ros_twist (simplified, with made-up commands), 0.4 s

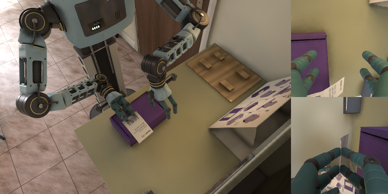R 400 -110 123, 100 6 -8, -8 0 -100, 0, tips 19 -3 131, 19 8 131, -19 6 130, -19 -6 130. L 465 20 149, 26 2 -97, 96 6 26, 80, tips 18 48 131, 19 -48 131, -19 -48 131, -19 48 131. Base. Camera 819 -288 938, -47 30 -83, 59 80 -5

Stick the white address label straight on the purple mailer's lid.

right_twist: {linear: {x: -0.063, y: 0.041, z: 0.000}, angular: {x: 0.00, y: 0.02, z: 0.01}}
right_gripper: {position: 0.000}
right_thumb: {thumb_x: 0.000, thumb_y: 0.000, thumb_z: 0.000}
right_index: {index_x: 0.000, index_y: 0.000, index_z: 0.000}
right_middle: {middle_x: 0.000, middle_y: 0.000, middle_z: 0.000}
right_ring: {ring_x: 0.000, ring_y: 0.000, ring_z: 0.000}
left_twist: {linear: {x: -0.001, y: 0.001, z: 0.000}, angular: {x: 0.00, y: 0.00, z: 0.00}}
left_gripper: {position: 0.080}
left_thumb: {thumb_x: 0.000, thumb_y: 0.000, thumb_z: 0.000}
left_index: {index_x: 0.000, index_y: 0.000, index_z: 0.000}
left_middle: {middle_x: 0.000, middle_y: 0.000, middle_z: 0.000}
left_ring: {ring_x: 0.000, ring_y: 0.000, ring_z: 0.000}
cmd_vel: {linear: {x: 0.000, y: 0.000}, angular: {z: 0.000}}
